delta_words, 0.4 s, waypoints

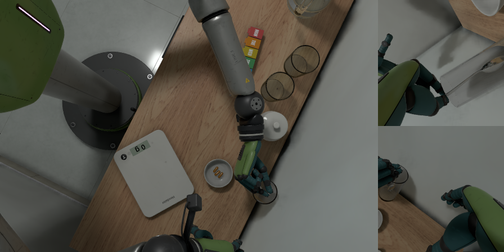R 57 742 -224, 0 100 0, 93 0 -36, 96, tips 15 -12 123, 21 106 124, 4 106 125, -13 107 122, -28 104 102. L 194 810 -131, 66 8 -75, 75 0 66, 0, tips 16 -41 124, 17 -53 125, 7 -45 63, -10 -43 56, -22 -42 51. Camera 976, 0 100 4, 100 0 0

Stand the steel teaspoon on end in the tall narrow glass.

R right 0 L up 1 away 3t500503500i500497500m500500500r500500500l501501500
